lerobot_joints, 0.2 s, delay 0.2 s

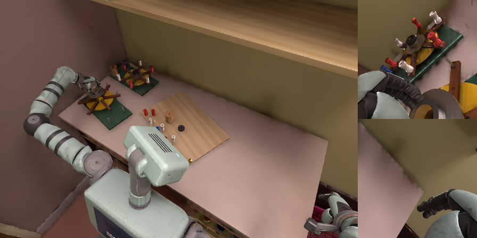R joints -66 89 133 104 155 -123 59, 325 -455 332, 0 0 -100, 100 0 0, 81, tips 13 -10 103, 18 89 104, 3 90 105. L joints 109 121 -96 76 140 -68 -7, 463 649 126, 0 0 -100, -100 -2 0, 37, tips 13 -13 105, 20 -63 106, 5 -63 106. Torso joints 112. Base. Camera 25 -220 919, 51 35 -79, 53 -84 -3
{"right_j1.pos": -65.8, "right_j2.pos": 88.6, "right_j3.pos": 133.0, "right_j4.pos": 103.7, "right_j5.pos": 155.3, "right_j6.pos": -123.1, "right_j7.pos": 58.6, "right_grip.pos": 100, "right_thumb_x.pos": 12.6, "right_thumb_y.pos": -10.3, "right_thumb_z.pos": 103.3, "right_index_x.pos": 17.8, "right_index_y.pos": 89.0, "right_index_z.pos": 104.3, "right_middle_x.pos": 3.4, "right_middle_y.pos": 89.6, "right_middle_z.pos": 105.3, "left_j1.pos": 109.2, "left_j2.pos": 121.2, "left_j3.pos": -96.0, "left_j4.pos": 76.4, "left_j5.pos": 139.8, "left_j6.pos": -68.1, "left_j7.pos": -7.3, "left_grip.pos": 46, "left_thumb_x.pos": 13.0, "left_thumb_y.pos": -12.9, "left_thumb_z.pos": 104.5, "left_index_x.pos": 20.3, "left_index_y.pos": -62.9, "left_index_z.pos": 105.5, "left_middle_x.pos": 5.3, "left_middle_y.pos": -62.6, "left_middle_z.pos": 105.5, "t1.pos": 112.5, "forward.pos": 0.0, "left.pos": 0.0, "turn_left.pos": 0.0}

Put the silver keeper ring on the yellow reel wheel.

{"right_j1.pos": -65.8, "right_j2.pos": 88.5, "right_j3.pos": 132.9, "right_j4.pos": 103.7, "right_j5.pos": 155.3, "right_j6.pos": -123.1, "right_j7.pos": 58.5, "right_grip.pos": 100, "right_thumb_x.pos": 12.6, "right_thumb_y.pos": -10.3, "right_thumb_z.pos": 103.3, "right_index_x.pos": 17.8, "right_index_y.pos": 89.0, "right_index_z.pos": 104.3, "right_middle_x.pos": 3.4, "right_middle_y.pos": 89.6, "right_middle_z.pos": 105.3, "left_j1.pos": 108.9, "left_j2.pos": 121.4, "left_j3.pos": -96.3, "left_j4.pos": 76.7, "left_j5.pos": 139.5, "left_j6.pos": -67.4, "left_j7.pos": -7.5, "left_grip.pos": 28, "left_thumb_x.pos": 13.7, "left_thumb_y.pos": -25.7, "left_thumb_z.pos": 102.6, "left_index_x.pos": 19.8, "left_index_y.pos": -55.5, "left_index_z.pos": 104.4, "left_middle_x.pos": 5.2, "left_middle_y.pos": -56.2, "left_middle_z.pos": 104.1, "t1.pos": 112.6, "forward.pos": 0.0, "left.pos": 0.0, "turn_left.pos": 0.0}
